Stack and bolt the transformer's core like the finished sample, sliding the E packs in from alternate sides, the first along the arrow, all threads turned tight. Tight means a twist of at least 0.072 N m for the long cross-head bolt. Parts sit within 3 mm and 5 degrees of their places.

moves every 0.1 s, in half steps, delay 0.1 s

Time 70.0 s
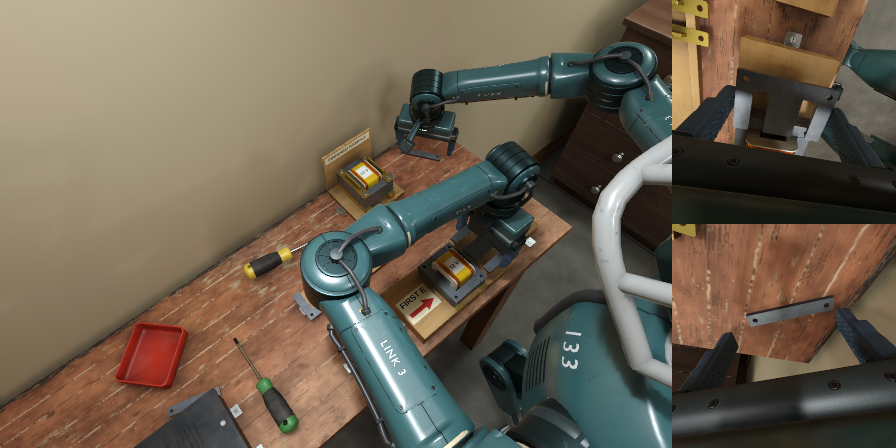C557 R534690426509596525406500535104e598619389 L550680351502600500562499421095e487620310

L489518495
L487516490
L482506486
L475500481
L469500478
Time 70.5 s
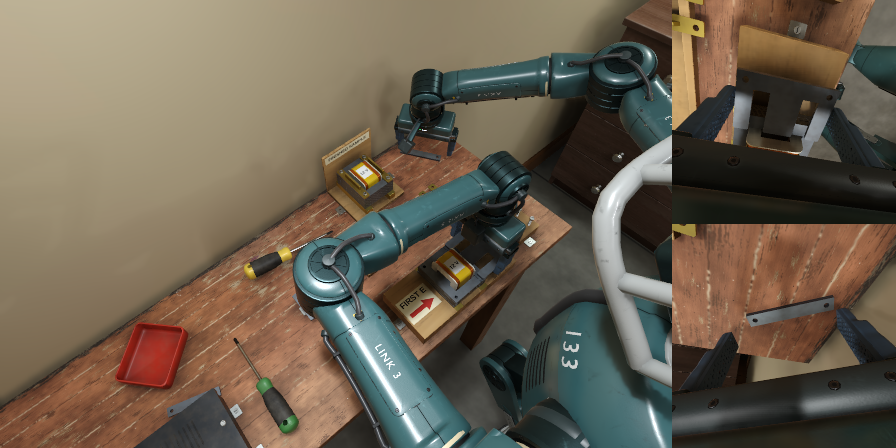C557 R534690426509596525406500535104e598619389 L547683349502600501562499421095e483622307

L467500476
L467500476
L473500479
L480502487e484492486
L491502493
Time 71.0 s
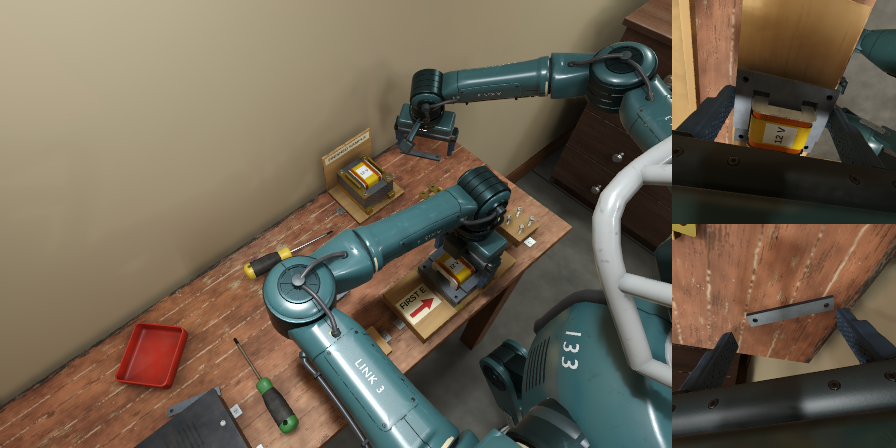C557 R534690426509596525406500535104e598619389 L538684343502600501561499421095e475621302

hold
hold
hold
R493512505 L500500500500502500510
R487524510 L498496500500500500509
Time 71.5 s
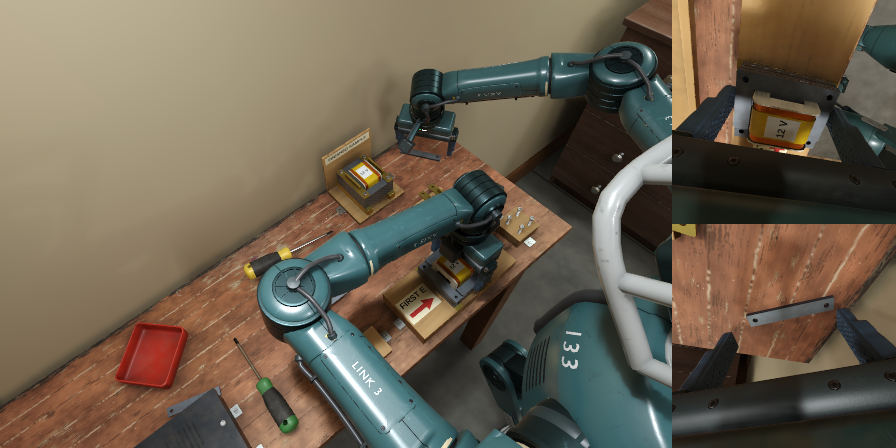C557 R533690426509596525406500535104e597620388 L538684342502600500561499421100e475621301

R491528507 L496482499500490500500
R498526502 L488464498500478500500
L457450494498460500500
R500504500500502500482 L422448492498442500500
L393464488500430500500
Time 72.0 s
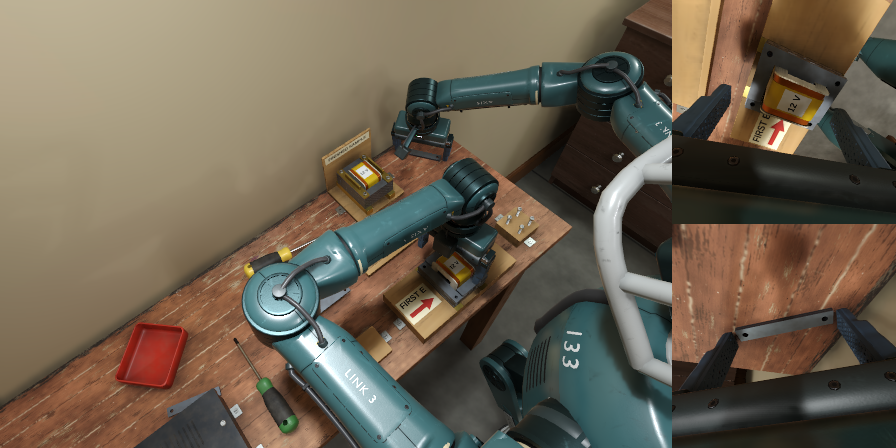C557 R532695427509596525406500535099e595623388 L528674341502600500582499442104e469615295

R502498498500498500500 L381482486500424500500
R507488489500488500500 L375500487498422500500
R513472476500474500500 L375510487498422500500
R521458449500450500500e566460509 L377522486498424502500
R527448420500426500500e584450507 L379530488498424502500
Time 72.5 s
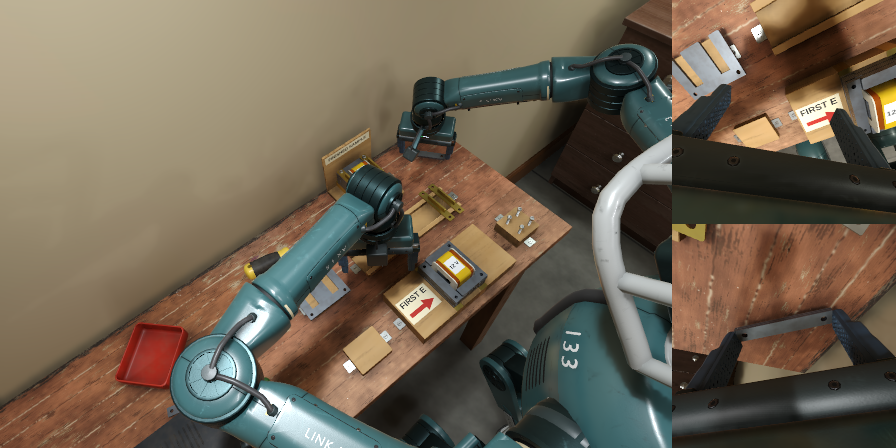C557 R535690421504596527401500514095e603618390 L494675337502600500599498513104e455616273

R522448396500412500500 L391540488498428500500
R512450383500406500500 L410550490500436500500
R499456375500402500500 L443548494500454502500
R491460372498402498500 L475540497500474502500
R483466371498402498500e501482496 L492522501
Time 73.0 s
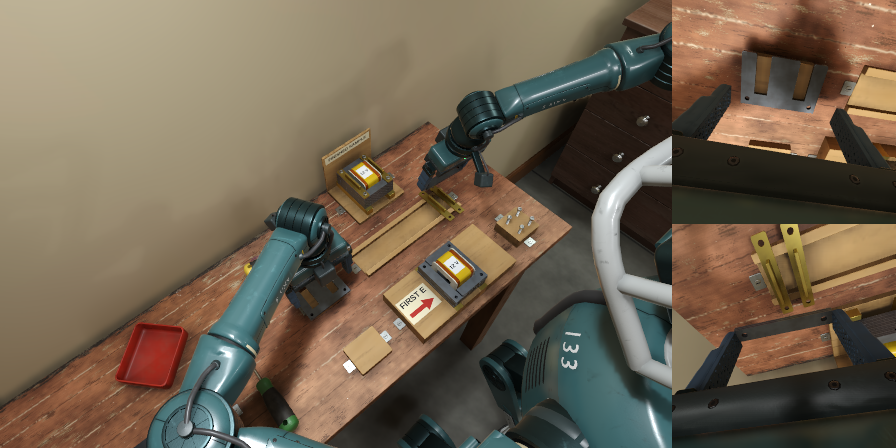C557 R537678389482596521426501432095e619610389 L474686335502600500580499560104e451622264

R476470368498402500500e485482496 L498508502500498500500
R472476367500402500500e469486498
R470480367500402500500e449492497
R468488367498402498500e437494496
R470496371498404498500
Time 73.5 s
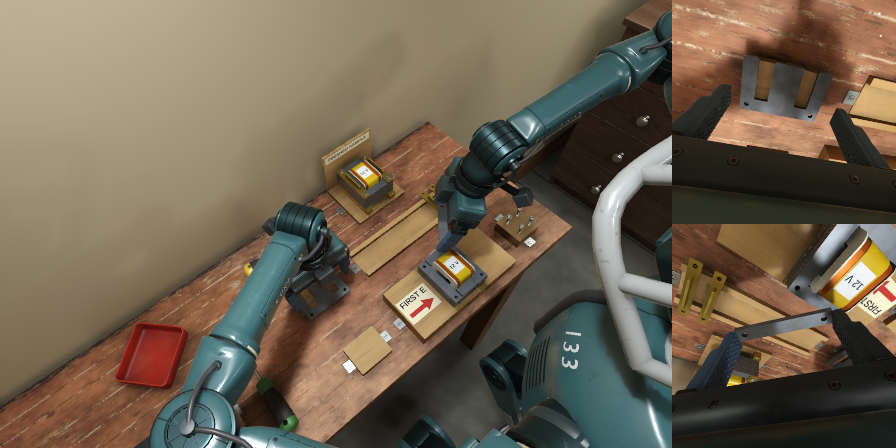C557 R530672353475597499511502401095e609606388 L474687335502600500579499561104e451623264

R477510392498418500500
R487522417498434500500
R498528456498456500500
R504526487498476500500
R506516499500490500500
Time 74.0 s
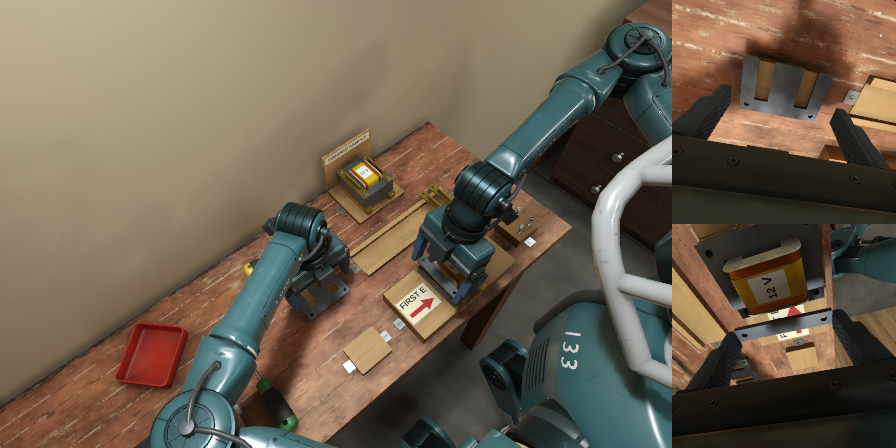C557 R527678334480597485561501421095e597611387 L474687335502600500579499561104e451623264

R502504502500498500500
R500500500
hold
R500502500
R503512504
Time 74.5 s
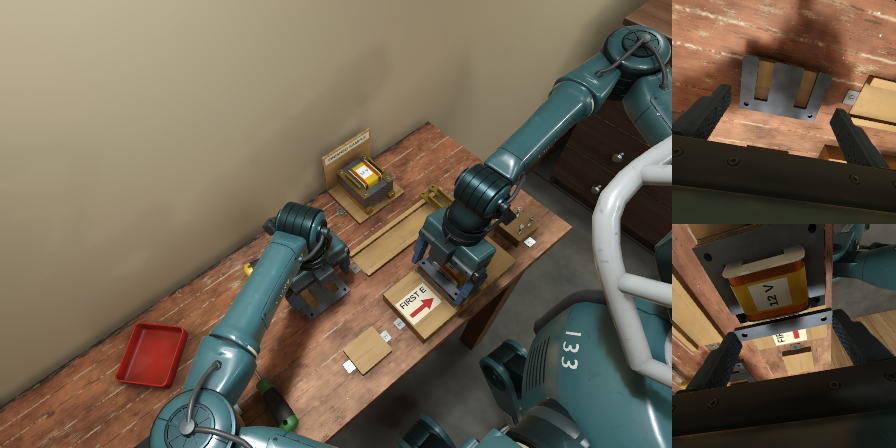C557 R527678335480597485562501421095e597612387 L474687335502600500579499561104e451623264

R505524505
R505522505
R503514504502502502500
R502506502
R502502500500500500500
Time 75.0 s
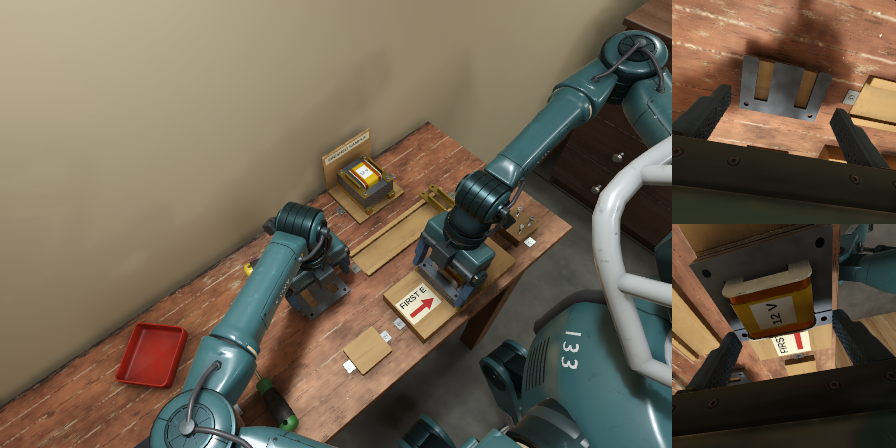C557 R528683336479597486561502421095e598614388 L474687335502600500579499561104e451623264

hold
hold
R500500500
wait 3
R500500500500500500510 L500516498
R500498500500500500509 L501532496
R501482504502500498500 L501534496
R502464512502500498460 L500528498
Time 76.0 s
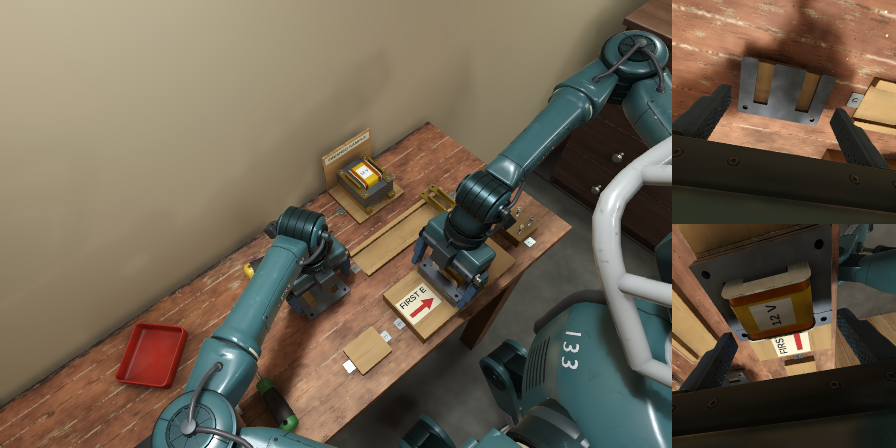C557 R528682336480597486561501421104e598613388 L474692334502600500579499561104e451625264

R503450538503500496460 L500516500
R506446572507500491467 L500504500500500500482
R509456598507500489500
R509472614509500491500 L500496500
R508486622509500491500 L504482501500510500500
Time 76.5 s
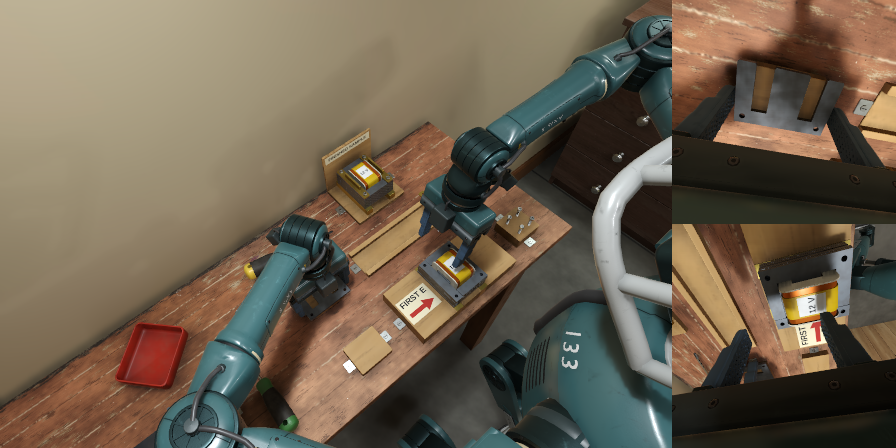C557 R530670353486599490561501421064e607609389 L474695334502600500579499561096e451626264

R509496624509500489500e520496501 L512464500500524500500
R511506624509500489500 L540452495500550500500
R510512622509500491500 L569446491500574500500
R509522610509500491500 L593452489500588500500
R508526592509500491500 L605462488502594500500e515480538
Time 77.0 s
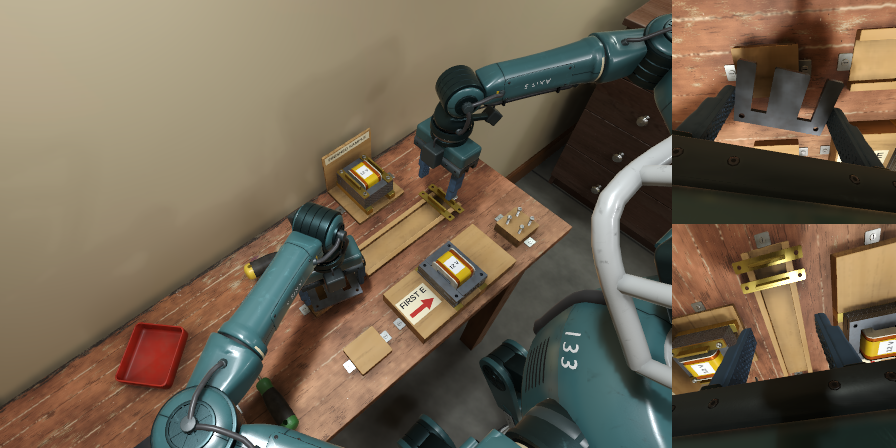C557 R533670387496600498561501421062e610610389 L485683333501600500598499520095e452621268

R504528558 L611474487502598500500e521480548
R502526528504500497500 L611482487500596500500e523486553
R499518510 L605492488500590500500e530496560
L591502490500578498500e530500555
R500500498 L561512492500556498500
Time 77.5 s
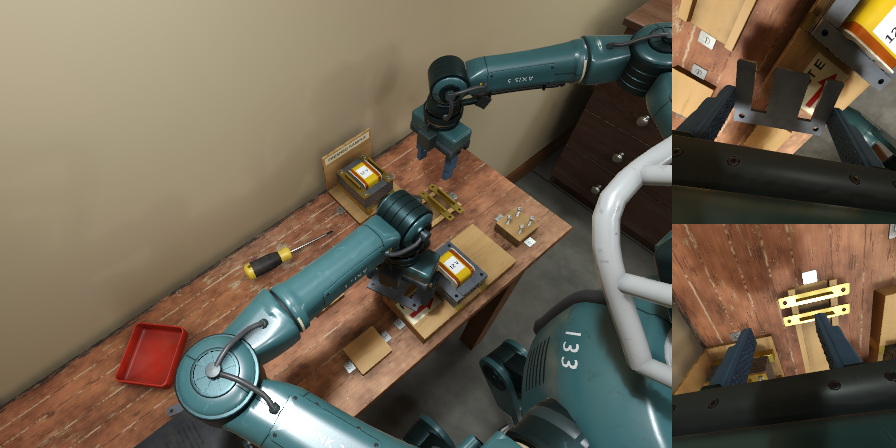C557 R534676398500600501561501421062e608613389 L515678330501600500577500436095e459618283

L532518496500532500500
L512512498500514500500
R500500500 L504504499
hold
hold
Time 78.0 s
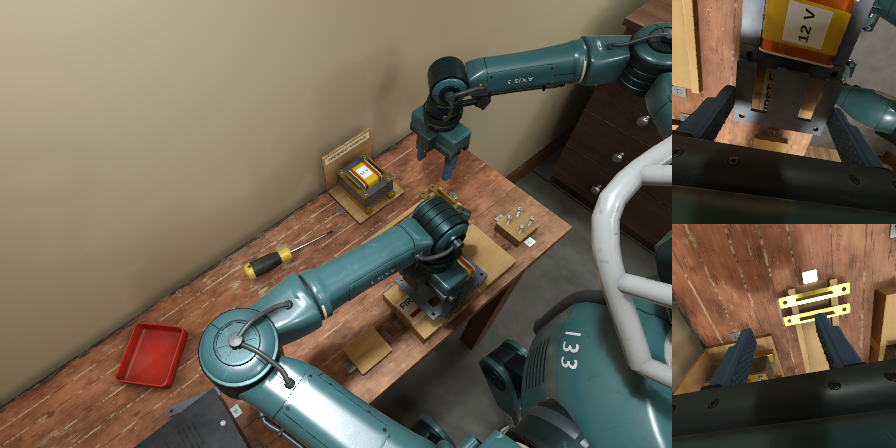C557 R534676398500600501561501421062e608613389 L522681329501600500561499421095e461619286

hold
hold
hold
L498500502
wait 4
L504502501
L506504503
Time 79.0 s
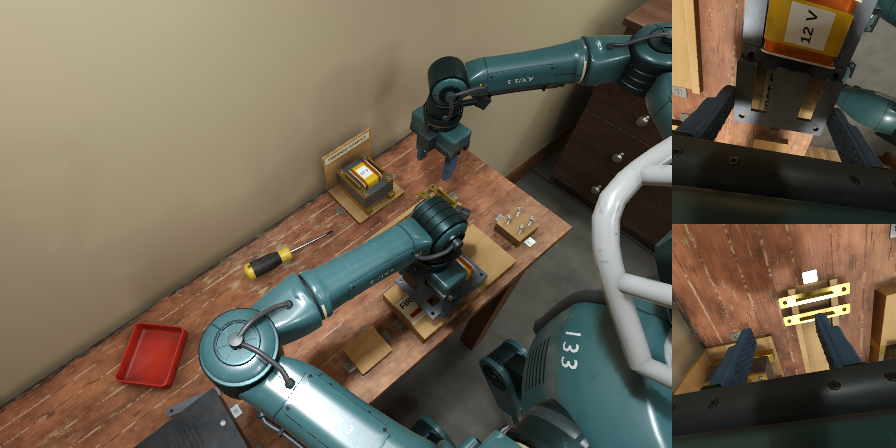C557 R534676398500600501561501421062e608613389 L521681329501600500561500421095e461619286

L507506505498502500500
L507504505
L509500505
L509498507
L509498507
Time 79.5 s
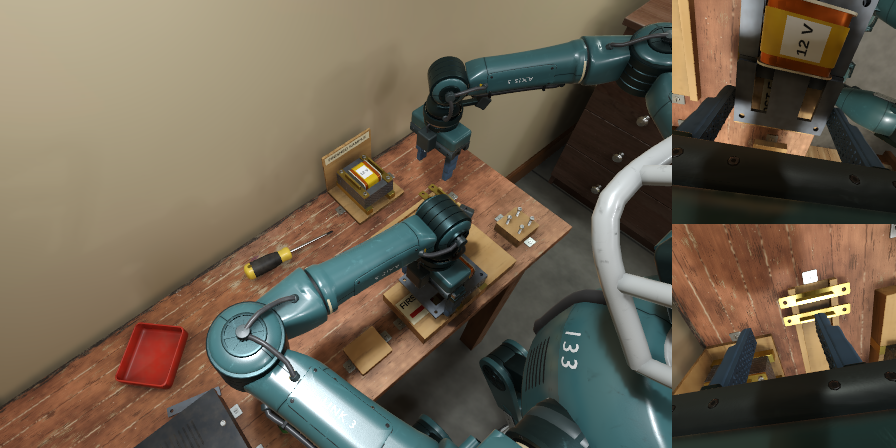C557 R534676398500600501561501421062e608613389 L524683331501600499560499420095e463620289

L509500507
L509500507
L509498507
L509498507
L507498507
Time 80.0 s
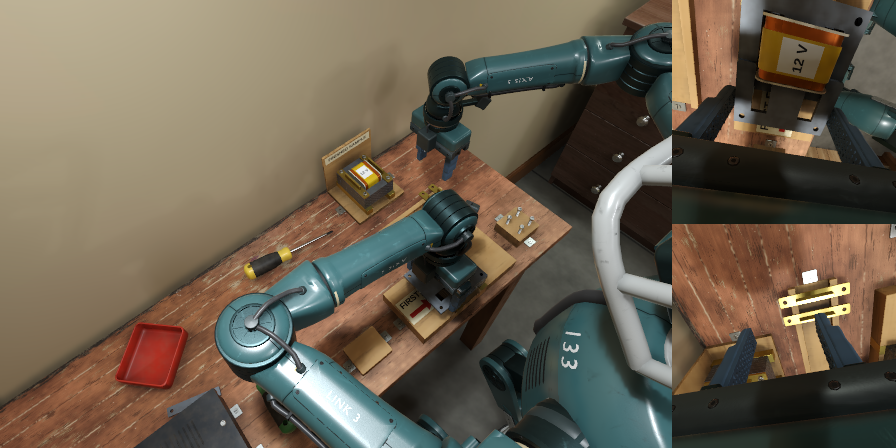C557 R534676398500600501561501421062e608613389 L526683333501600499560499420095e465620291

L507500505
L509500505
L509498507
L509498507
L509498507
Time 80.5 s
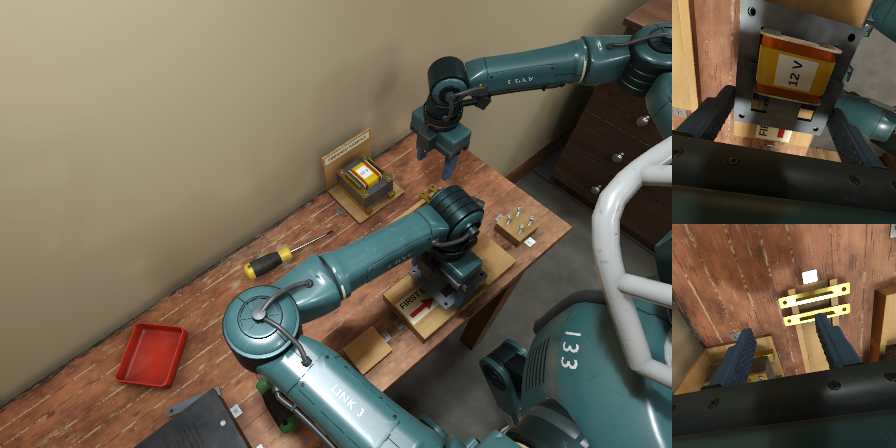C557 R534676398500600501561501421062e608613389 L528682334501600499560499420095e467620293

L509500507
L509500507
L509500505
L507498505
L507498507
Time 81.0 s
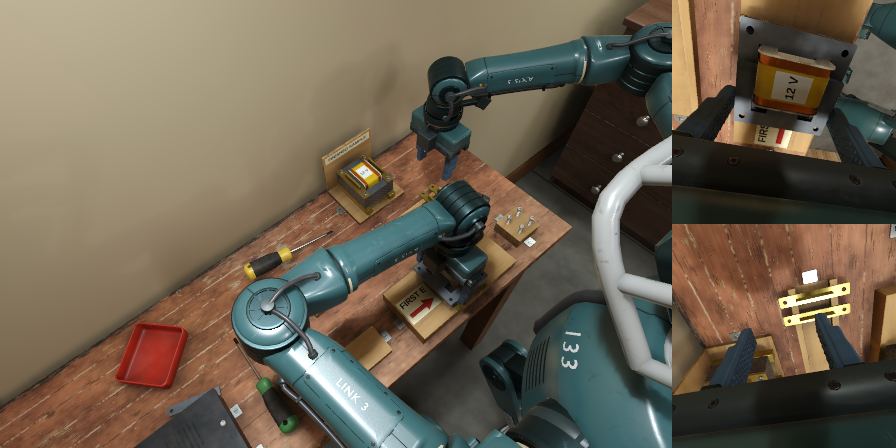C557 R534676398500600501561501421062e608613389 L531683336501600499561499420095e469620296

L509498507
L509500507
L509500505
L506500503
hold
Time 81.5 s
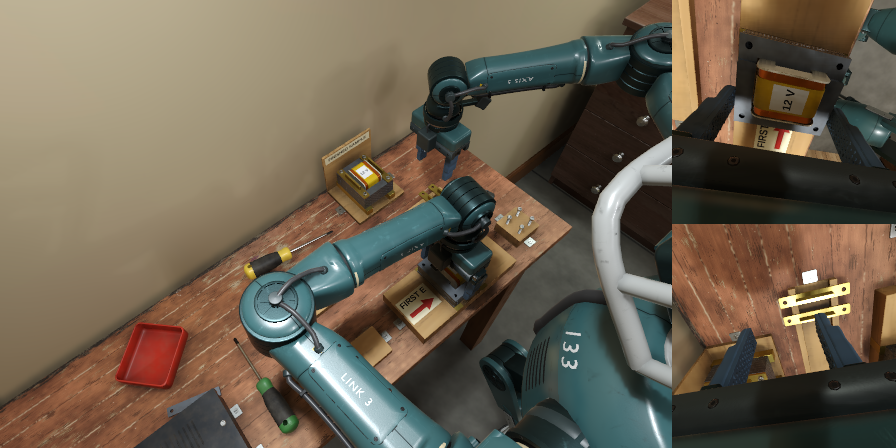C557 R534676398500600501561501421062e608613389 L533683338501600499561499420095e471620298

hold
hold
L500500500500500500510
L500500500500500500509
hold
hold
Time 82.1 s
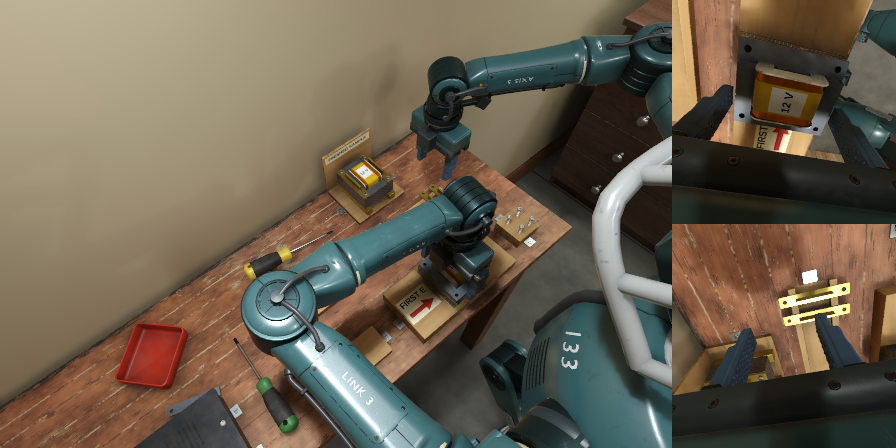C557 R534676398500600501561501421062e608613389 L533683338501600499561499420104e471620298

L496492499500498500500
L485476496500492500500
L460468485500484500500
L426472472500476500500
L400478461500470500500
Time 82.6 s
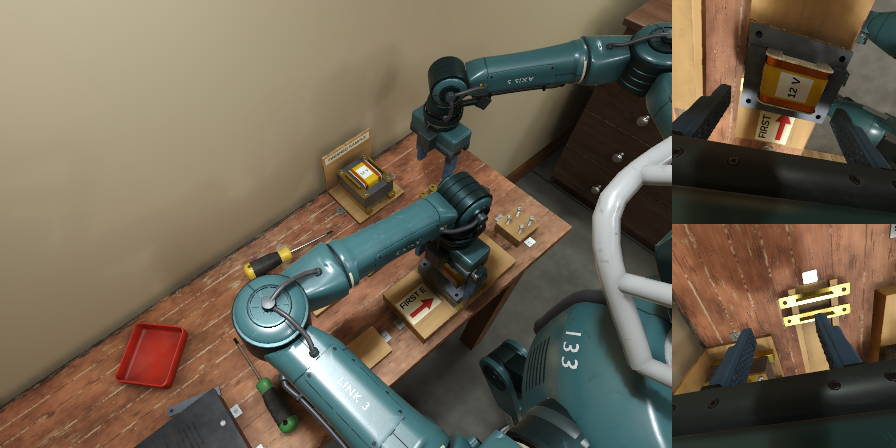C557 R534676398500600501561501421062e608613389 L526678336501600499567499426104e464618290

L387484455500466500500
L383490453500464500500
L381496454498462500500
L381500456498464500500e467500393
L381502456500464500500
